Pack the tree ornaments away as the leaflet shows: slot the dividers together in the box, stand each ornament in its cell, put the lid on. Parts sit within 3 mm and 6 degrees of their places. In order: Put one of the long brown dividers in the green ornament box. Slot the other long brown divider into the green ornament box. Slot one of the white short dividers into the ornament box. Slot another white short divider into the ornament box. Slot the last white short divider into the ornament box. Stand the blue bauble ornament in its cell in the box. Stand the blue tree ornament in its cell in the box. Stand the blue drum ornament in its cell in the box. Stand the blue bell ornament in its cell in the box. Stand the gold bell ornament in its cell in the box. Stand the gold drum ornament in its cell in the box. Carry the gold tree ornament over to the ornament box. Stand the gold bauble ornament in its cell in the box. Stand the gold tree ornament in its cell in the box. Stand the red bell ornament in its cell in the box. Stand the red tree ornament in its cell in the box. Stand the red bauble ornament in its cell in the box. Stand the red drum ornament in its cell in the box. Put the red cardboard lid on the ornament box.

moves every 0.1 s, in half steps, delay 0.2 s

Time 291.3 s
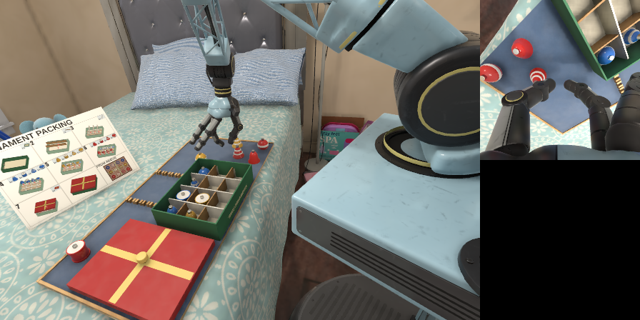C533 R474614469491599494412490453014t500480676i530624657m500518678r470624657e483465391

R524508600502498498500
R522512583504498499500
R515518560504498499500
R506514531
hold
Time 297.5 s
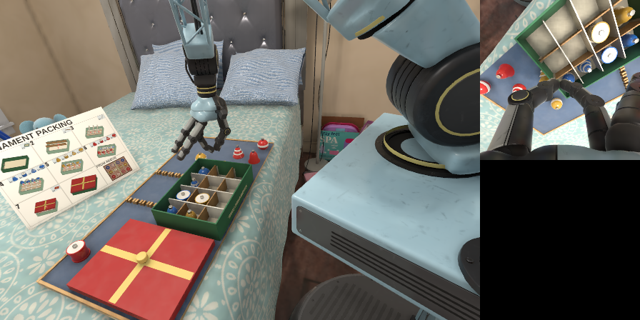C533 R466602437494600496414492449000t500488676i530625657m500509679r470624657e485449363

R477512535500524498500t500489500m500513500
R470516547502530498500t500489500m500513500
R466520550502532498500
R465520552500534498500
R467518552500534498500
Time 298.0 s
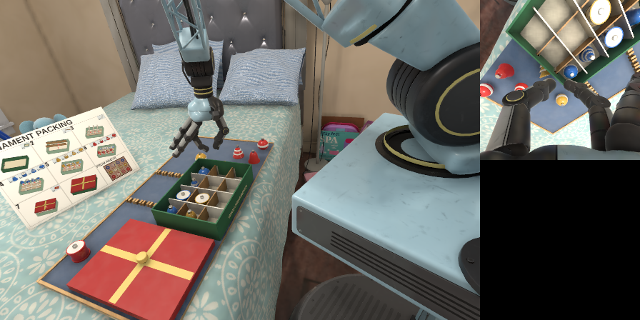C533 R461605445494600497407494464017t500479676i530625657m500519678r470624657e480456365

R467518554502534498500
R465520556502534500500
R463522556502534500500
R465524554500534498500
R468528550500534498500e478556530
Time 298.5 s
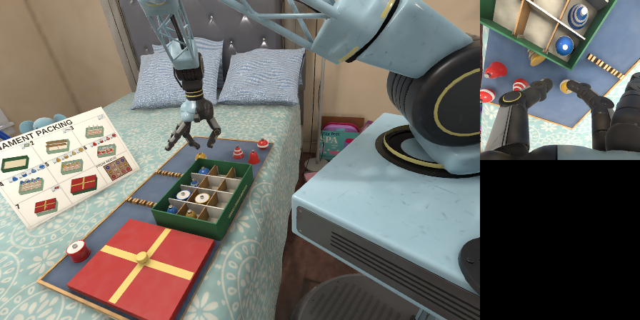C533 R451610459496600499400496495024t500475676i530625657m500523678r470624657e470471369

R475526539502528500500
R485520524502522500500
R493512509500514500500
R498506504
R500500502502500502500
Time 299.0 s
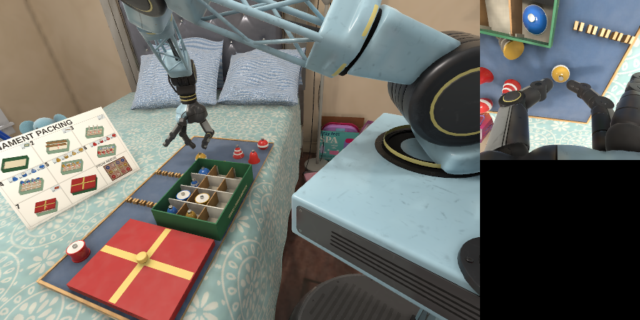C533 R444617471498600501403498524024t500475676i530625657m500523678r470624657e464485375

R500498500
hold
hold
R500512502
R500528502
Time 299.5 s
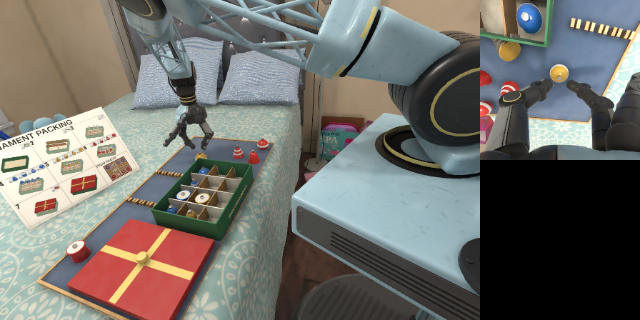C533 R444617472497600501403497526024t500475676i530625657m500523678r470624657e463486376

R502536502
R502534502
R500522502
hold
hold
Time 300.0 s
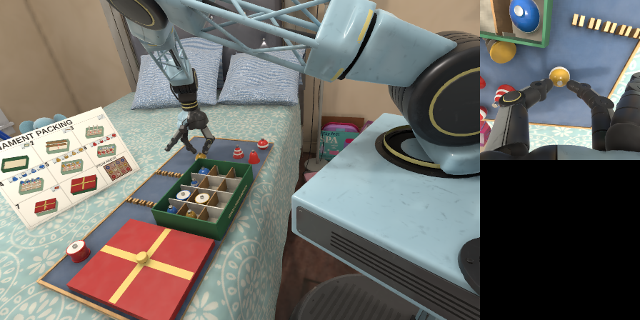C533 R444624472498600501403497526024t500475676i530625657m500523678r470624657e462490378

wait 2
Rt500503500m500498500
Rt500506500m500495500
hold
Rt500506500m500495500
Rt500506500m500495500
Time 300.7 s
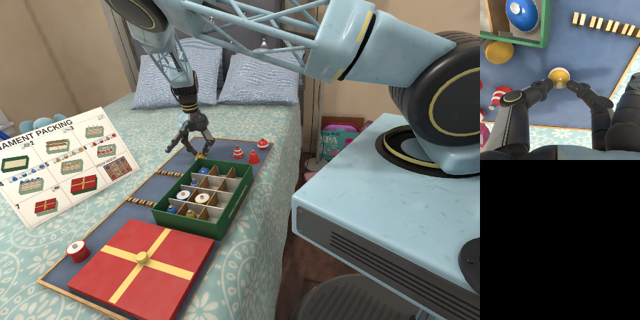C533 R443625472497600501403497526020t500477676i530625657m500521678r470624657e462491378

Rt500506500m500498500
Rt500506499m500499499
Rt500507499
Rt500507499
Rt500502499m500495499
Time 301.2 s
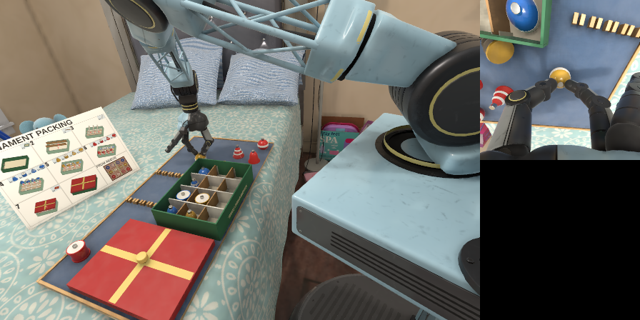C533 R443625472497600501403497526013t500483677i530625657m500519679r470624657e462491378

Rt500505497i500498502m500489496r500497503
R500502500t500508496i500494506m500483494r500493506
Rt500510495i500491508m500482493
Rt500509496i500492506r500492506
Ri500492506r500492506
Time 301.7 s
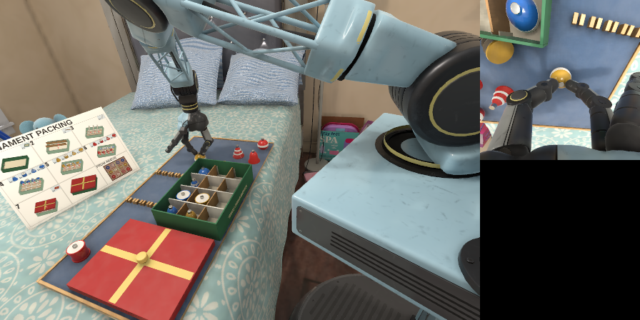C533 R443625472497600501403497526010t500486676i530622659m500520679r470622660e462491378

Ri500492506r500492506
R502500500i500492505r500492505
Ri500492505r500492505
R502498500r500492505
R500496500t500508497i500494503m500485495r500492504
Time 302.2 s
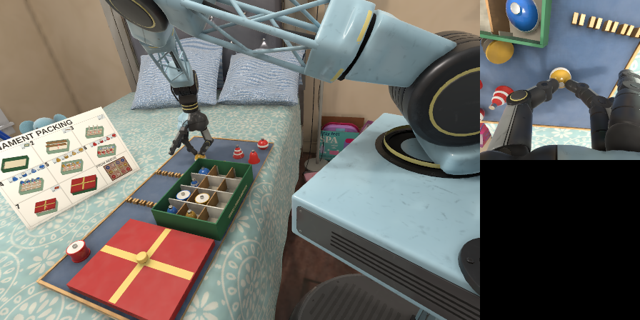C533 R443625472497600501403497526010t500486675i530609669m500520679r470610669e462490378

R500494500t500504499i500497501m500493498r500497501
Ri500500499m500494498r500501499
Rt500505498i500504497m500493498r500506497
hold
Rt500507497i500502499m500490496r500502499
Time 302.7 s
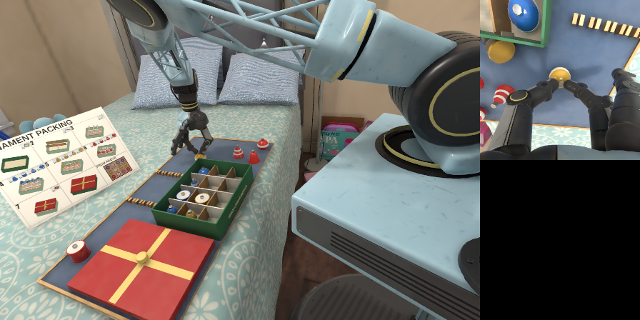C533 R444624472497600501403497526007t500486676i530602673m500517678r470601673e462490377

R500490500i500498502m500489496r500498501
R500466500i500495503m500490496r500496502
R500440500500504500500t500506498i500492504m500491497r500495503
R502422498500514502500t500505498m500493497r500495503
R505422495500524502500m500493498
